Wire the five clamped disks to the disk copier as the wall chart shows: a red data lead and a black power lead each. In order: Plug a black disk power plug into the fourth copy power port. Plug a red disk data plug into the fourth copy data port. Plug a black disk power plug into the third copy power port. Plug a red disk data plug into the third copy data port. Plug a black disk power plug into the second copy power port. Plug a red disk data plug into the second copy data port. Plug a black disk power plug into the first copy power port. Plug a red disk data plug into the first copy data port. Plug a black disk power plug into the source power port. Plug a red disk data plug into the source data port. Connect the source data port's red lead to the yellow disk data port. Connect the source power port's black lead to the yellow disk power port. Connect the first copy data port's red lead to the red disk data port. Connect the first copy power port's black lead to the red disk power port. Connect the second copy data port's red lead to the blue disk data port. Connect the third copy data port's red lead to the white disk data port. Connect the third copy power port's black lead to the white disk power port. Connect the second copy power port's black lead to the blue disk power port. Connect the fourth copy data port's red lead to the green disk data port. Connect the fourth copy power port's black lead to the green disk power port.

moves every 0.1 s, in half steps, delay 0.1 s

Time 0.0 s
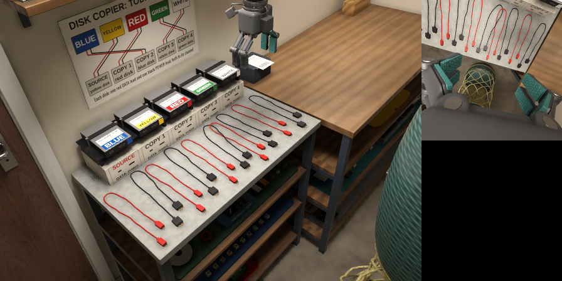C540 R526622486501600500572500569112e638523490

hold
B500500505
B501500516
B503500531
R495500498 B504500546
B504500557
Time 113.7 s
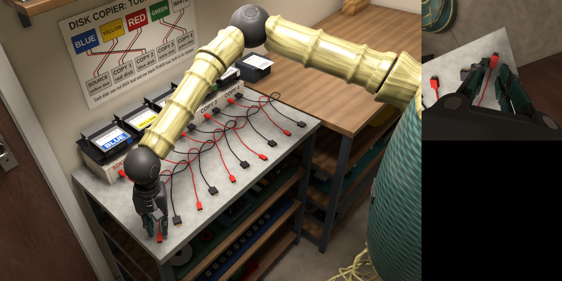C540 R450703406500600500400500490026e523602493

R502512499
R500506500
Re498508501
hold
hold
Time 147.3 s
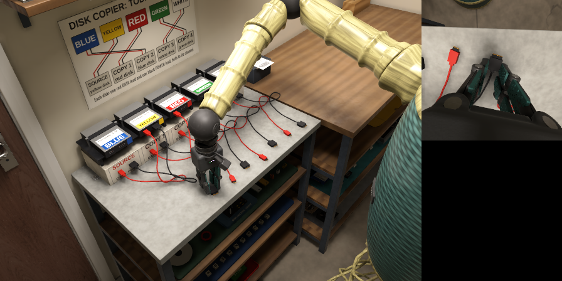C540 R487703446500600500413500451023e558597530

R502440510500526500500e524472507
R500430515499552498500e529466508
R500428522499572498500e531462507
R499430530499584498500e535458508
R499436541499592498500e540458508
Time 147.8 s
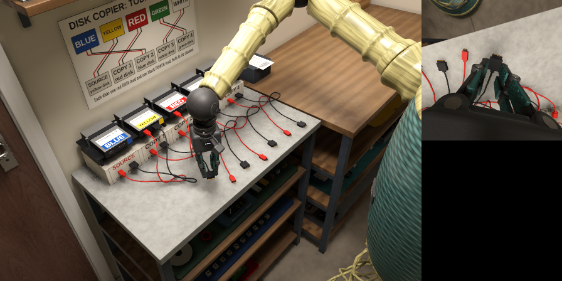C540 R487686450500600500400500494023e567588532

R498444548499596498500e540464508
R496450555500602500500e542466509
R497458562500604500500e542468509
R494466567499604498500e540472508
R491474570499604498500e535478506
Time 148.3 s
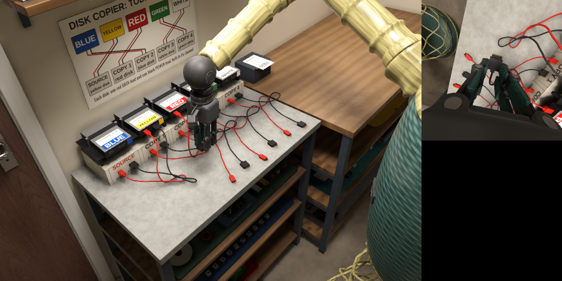C540 R486672465499600500438500578023e579579535

R490482573499604498500e532482505
R490488573502602499500e527484504
R488494572502598499500e521488505
R484502573500592500500e516490502
R481510570500586500500e509494501
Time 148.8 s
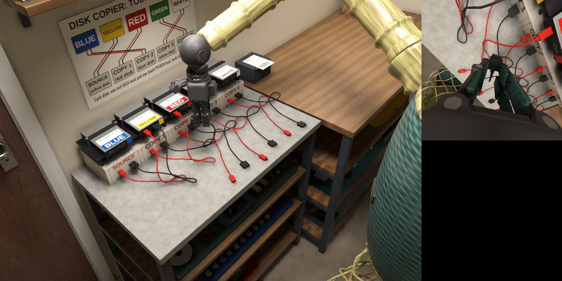C540 R483668485500600500530500595023e586575537

R480514564500574500500e500500500
R479516556502550499500
R479518545502526499500
R482516531
R487514520
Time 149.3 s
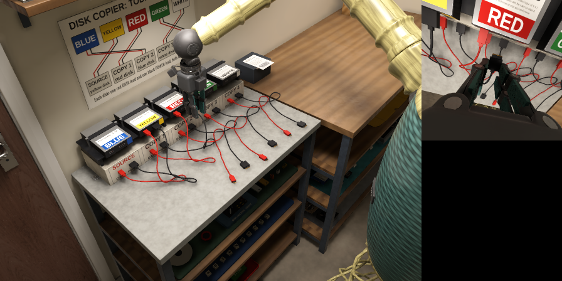C540 R477673501501600500572500569023e585576537

R490508513
R493504505
R496502501
R498500501
hold
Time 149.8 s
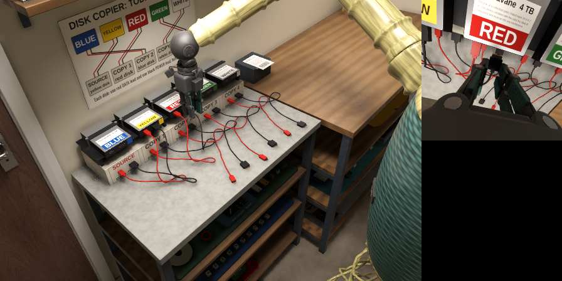C540 R475675504500600500572500570023e583577537

R500500500
hold
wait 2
R498500501500502500500
R495500504
R493500505
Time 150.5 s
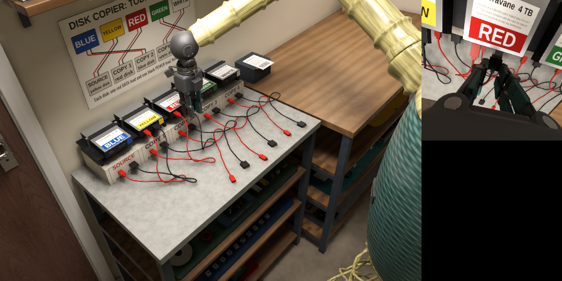C540 R474675505500600500572500569023e583577536

R492500507e497510503
R492498507
R492500507
R489500511
R485500512
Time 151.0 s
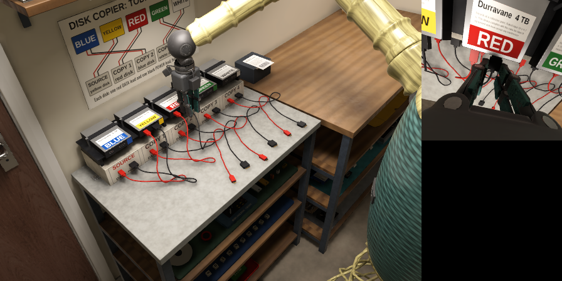C540 R473675506501600499572500569023e582579537

R487500511
hold
R497500503
R502500499
hold
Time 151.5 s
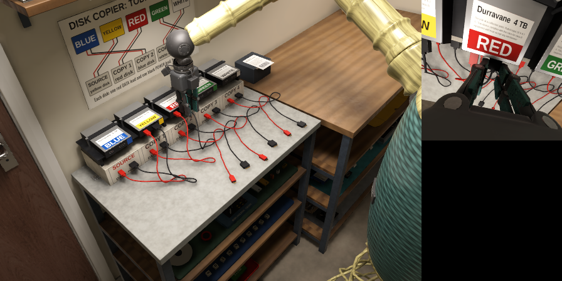C540 R472675507500600500572500569023e582578536

R501500497
hold
hold
R501500497500500500510
hold
hold
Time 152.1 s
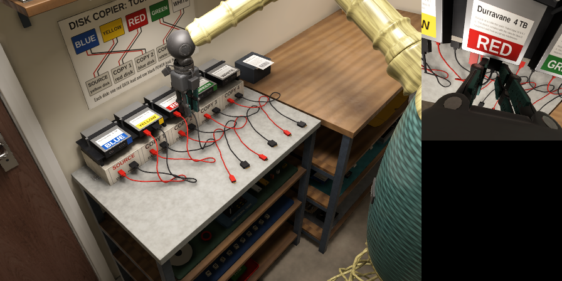C540 R472675507500600500572500569033e582578536

hold
R500498500
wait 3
R499496498
R501490497
R505476491
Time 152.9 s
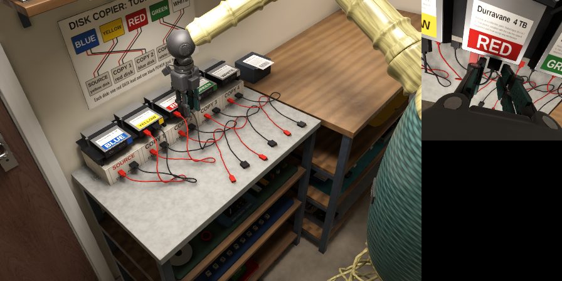C540 R472674507500600500572500569033e582578536

R513464484500500500497
R524464469500494500500e522486502
R532470457500484500500e524490506
R538486448500460500500e520496507
R538500444500436500500e516504509
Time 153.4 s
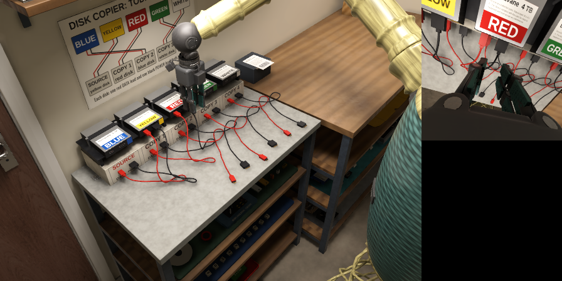C540 R479666498499600500560500580030e588574537

R537510442500420500500e511514511
R537516442500414500500e506518510
R534520444502410499500e499520509
R534526444502406499500e497522508
R532530444499404498500e495522509
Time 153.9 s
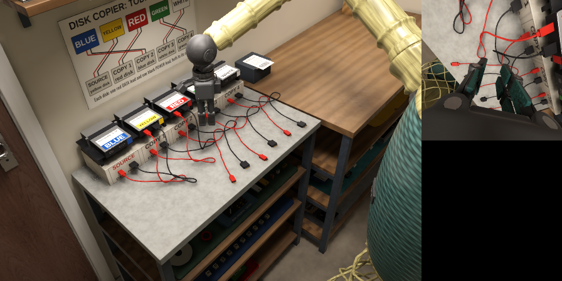C540 R489671482499600501481499598030e589579540

R532530446499402498500e490524506
R531534447500402500500e488526507
R529536448500404500500e488526507
R527538448500404500500e482524503
R526540451500408500500e478524500
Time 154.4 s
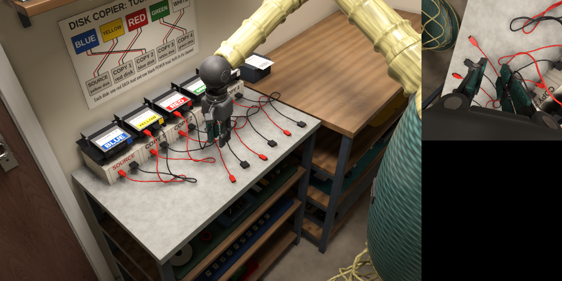C540 R498681468500600500410500543030e585585541

R525544454500414500500e478524500
R522544459500420500500e478524500
R516540465500432500500e478522498
R512538471500448500500e480520499
R510532481500468500500
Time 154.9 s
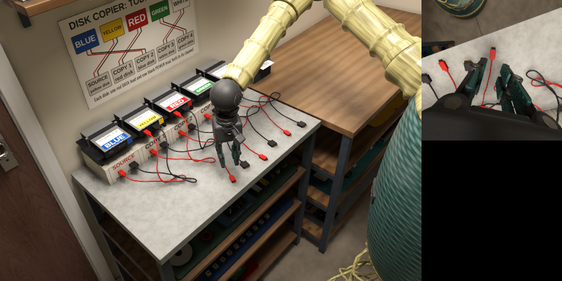C540 R503693457500600501403500475030e578591540

R506524489498486501500
R502516495
R501510497500500500500
R500504500
R500502500
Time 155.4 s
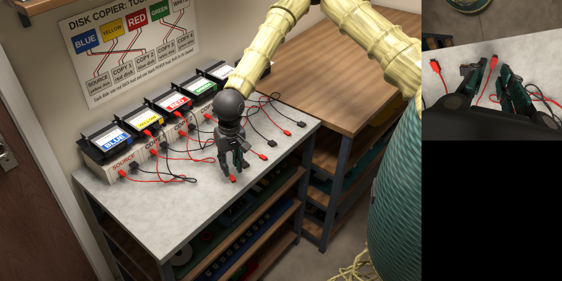C540 R504697456500600500405500468030e577593540

hold
hold
hold
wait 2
R497512503500498500496
R495524509
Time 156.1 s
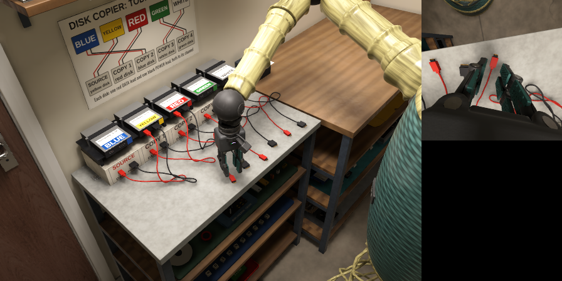C540 R504698456500600500405500468030e576594540

R496528506
R499526503
R500518500e497514503
R499512498
hold
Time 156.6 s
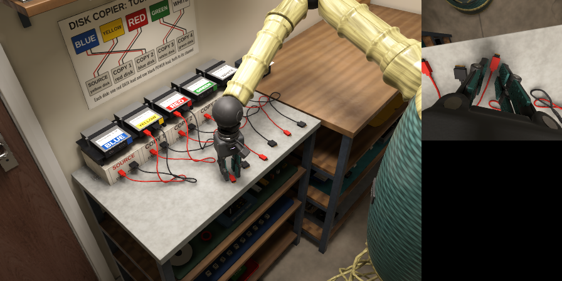C540 R503705457500600500405500468026e575597540

R500504500
R502500499500500500474
hold
R499500498
hold
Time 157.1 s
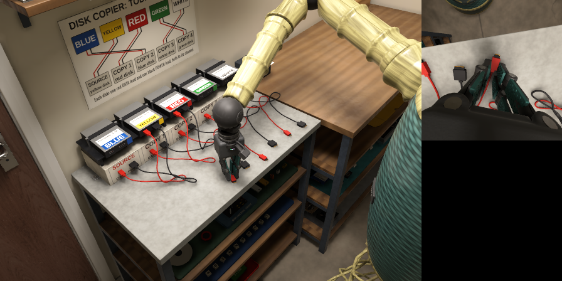C540 R503705457500600500405500468014e575597540

hold
hold
R500494500
R500486500
R497466499
R490446497500504500500e510476498
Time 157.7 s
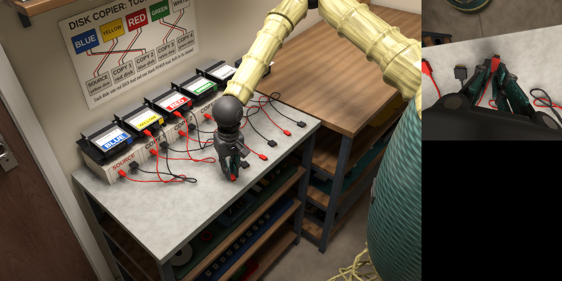C540 R503701457500600500405500468014e576595540

R478428494500524500500e505468491
R467420492500548500500e495460483
R450422488499566498500e481456475
R440432485499578498500e470456467
R429442485500586500500e463456461
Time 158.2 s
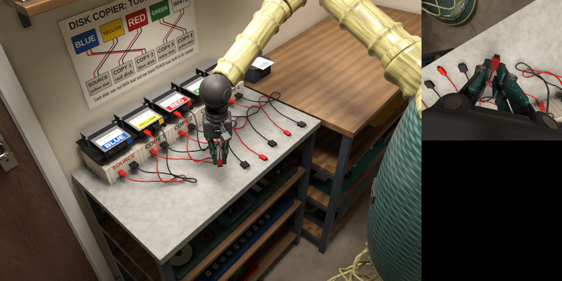C540 R492681455500600500401500516014e573584534

R422450483500590500500e454460454
R416458484500596500500e450462449
R414468485500598500500e446466446
R412474485500598500500e446470444
R410478484498598501500e444474440
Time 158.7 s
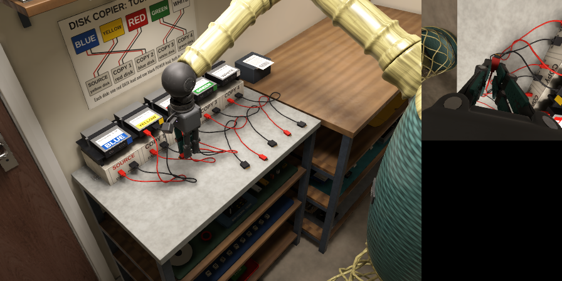C540 R469670450501600500453500588014e559574520

R409486487499596503500e445478438
R406492490501596502500e442484435
R406496492500592500500e442492435
R407502494500588500500e442498435
R409510499501580502500e445506438
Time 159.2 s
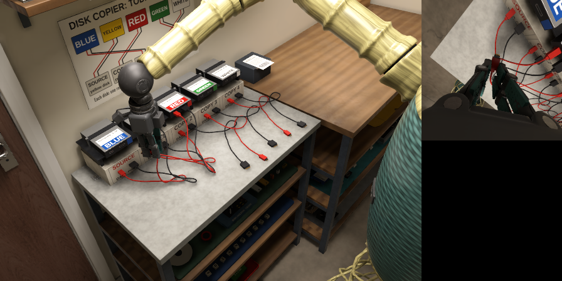C540 R443668447501600500540500592014e542571502

R413514504501570502500e447514443
R426516508501546502500e455524458
R439520514501524502500e465530471
R457520515e476528484
R472518516e484522493
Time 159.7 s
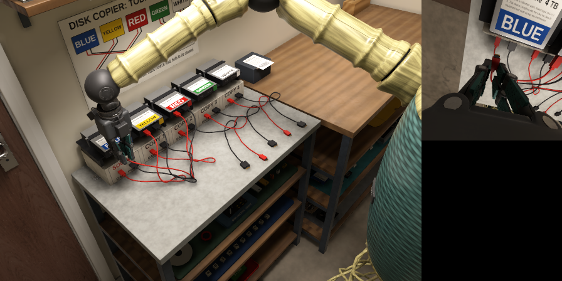C540 R424672450501600500572500569014e531578491

R483512511501500502500e490514497
R490508508e495510498
R495504504e497506499
hold
R500500500
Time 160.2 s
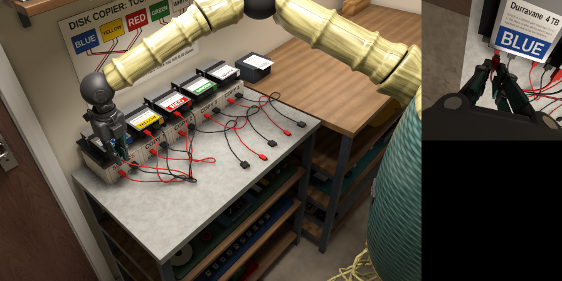C540 R421674452500600500572500569014e529580490

R500500500
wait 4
R499498503
R496498506
R494498507500502500500
R494500507
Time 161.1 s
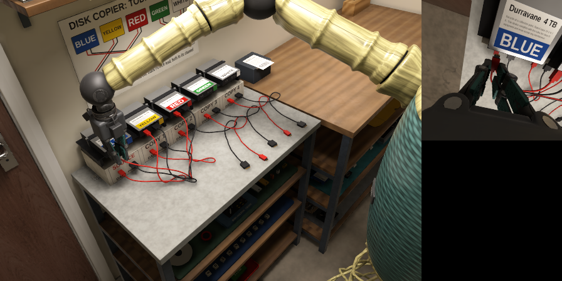C540 R420674453500600500572500569014e529581490

R492500507
R492500507
R489500511
R486500514
R488500513
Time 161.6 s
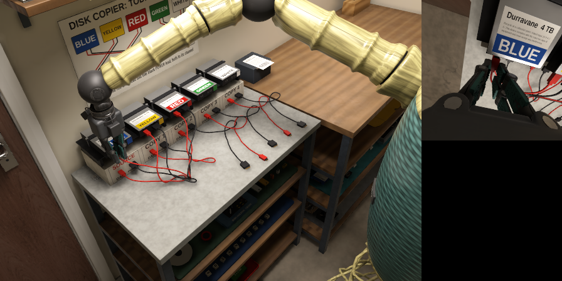C540 R419674454501600499572500569014e528582489

hold
R498500505
R502500499
hold
hold
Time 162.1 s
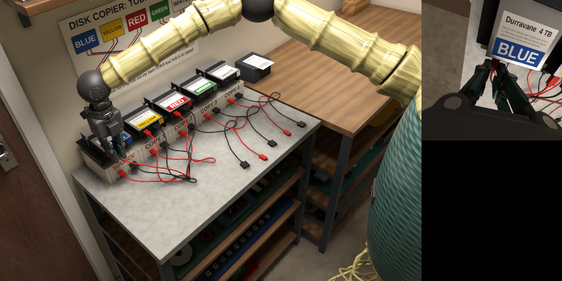C540 R418674454500600500572500569014e528582490

R502500499500500500510
hold
hold
R500498500
R499498498
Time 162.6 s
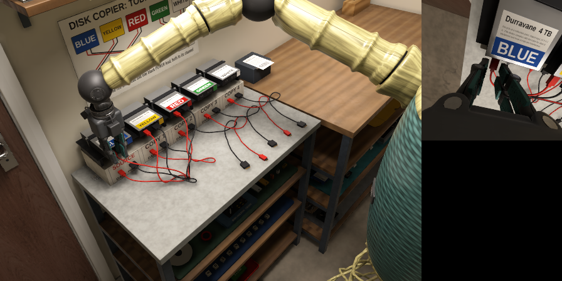C540 R419674454500600500572500569024e528582490

hold
R500500500
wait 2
R502494499
R506484498
R519468493e514478507
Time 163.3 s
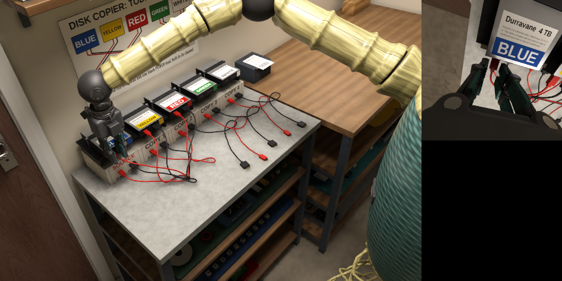C540 R419673454500600500572500569024e529580490

R536456488500500500506e526466516
R564464488e544454530
R590480492500494500500e558452544
R602496502500466500500e565468560
R602506509499436498500e564488569
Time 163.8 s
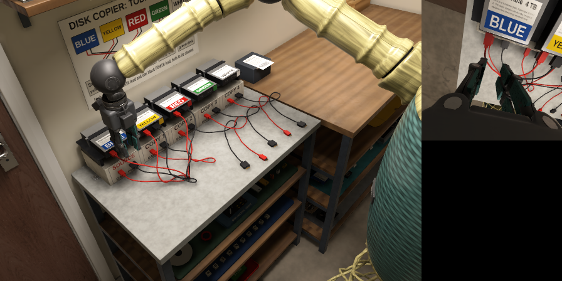C540 R435666452499600500569501573030e542569500

R602514513501420497500e564502574
R601518516502412499500e564512576
R602520518499406498500e566520575
R601522522499404498500e567526572
R598524524502402499500e569530570
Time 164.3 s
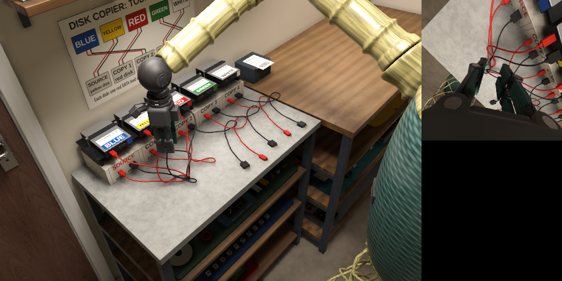C540 R463670457499600500495500600030e561572520

R598526524502398499500e570534567
R598528525501396497500e570536563
R599530527501396497500e573538559
R597530526502398499500e573540555
R595532527502400499500e576540551
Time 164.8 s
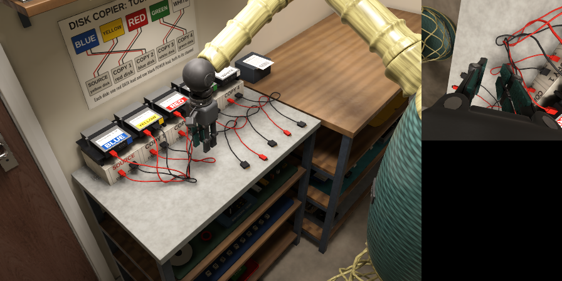C540 R491678464499600500414499551030e581582538

R594532530501402497500e579540548
R594534530501406497500e580542544
R591538528502412499500e580542539
R584538527502420499500e578540534
R572534523502432499500e569538527
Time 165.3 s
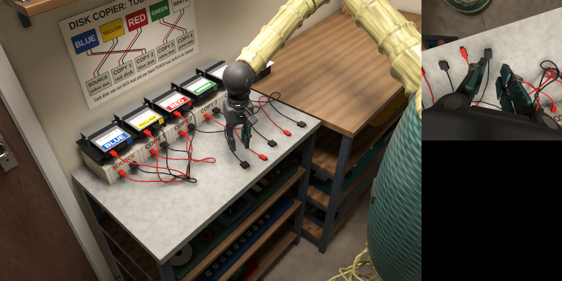C540 R516688472499600500406499465030e604594550

R559532519501448497500
R545530515499470498500
R530526510500486500500
R517518504
R507512502
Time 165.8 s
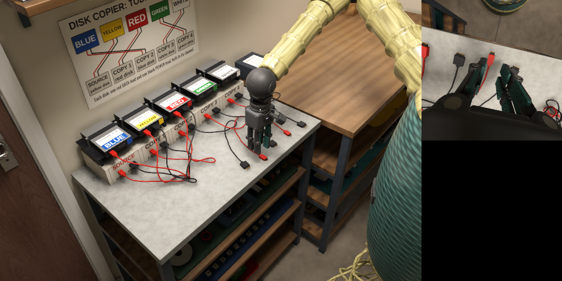C540 R529696477499600500424499435030e615600553

R503508501
R500504500
hold
hold
hold
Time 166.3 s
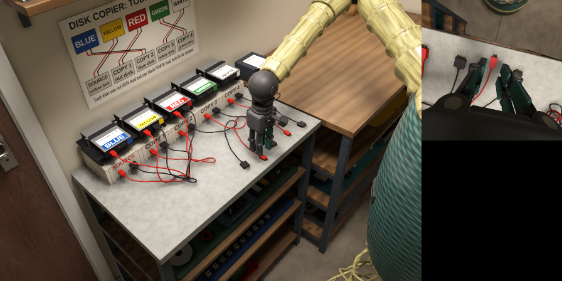C540 R530697477500600500424500435030e615601553

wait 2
R495512504500498500496
R490522508500496500500
R494526507
R498524501500498500500
R499518498e494514502
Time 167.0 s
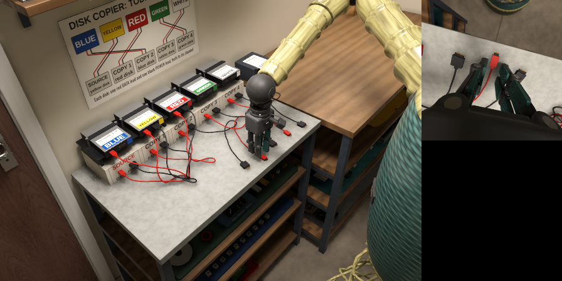C540 R529702479500600500425500433026e612602553

R499512498
R500506500
R500502500
hold
R499500498500500500474
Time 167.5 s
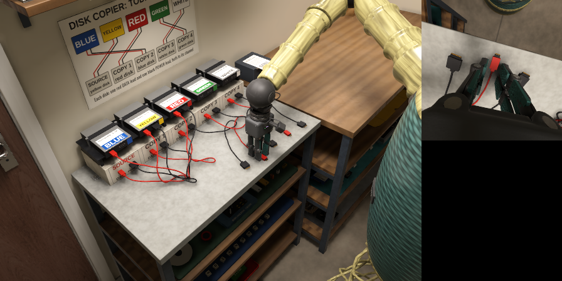C540 R529705479500600500426500433026e612604554

hold
hold
hold
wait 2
R500494500
R500488500
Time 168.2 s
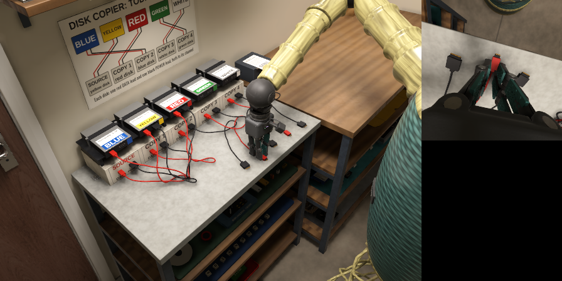C540 R528705479500600500426500433014e612603554

R500474500
R501458502500504500500
R501442508500522500500
R500434515502544499500
R498434522499564498500e532486500
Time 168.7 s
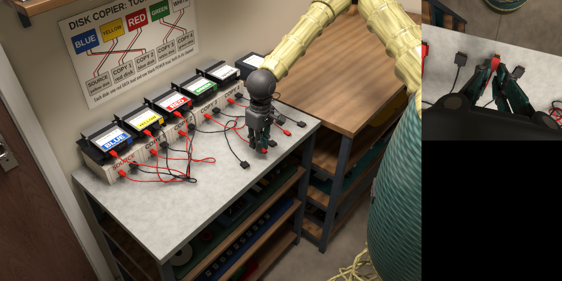C540 R529694480499600500418499443014e618599554

R497436529499578498500e538492502
R497440540499588498500e537494500
R495446547499594498500
R495452552500596500500
R495458558500600500500
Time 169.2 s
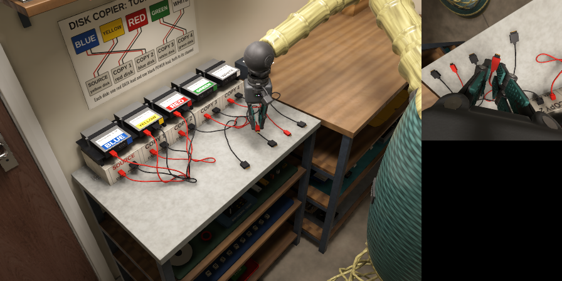C540 R528677491500600500402500520014e629597554

R495466562499602498500e530504501
R492472568499604498500e529508502
R491480568500602500500e523504499
R489484569502602499500e517502500
R487490570502600499500e513504501
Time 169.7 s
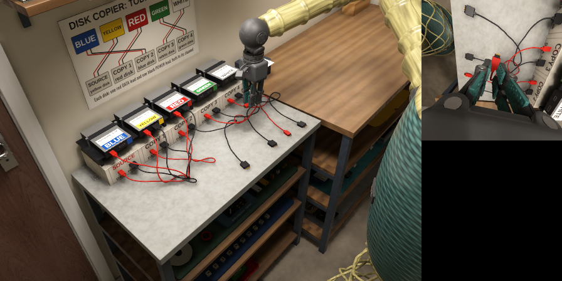C540 R526669509500600499462500593014e637598554

R485496571500598500500e509504501
R485502571500594500500e504502500
R484506569500588500500e500502500
R480510564500582500500e491500499
R479514560502570499500e485498500
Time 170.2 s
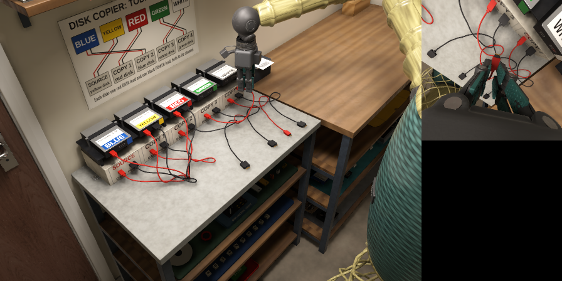C540 R521669529500600499549501587014e638599554

R478516552502544499500
R479516540501518502500
R483514528501504502500
R487512520
R489508511
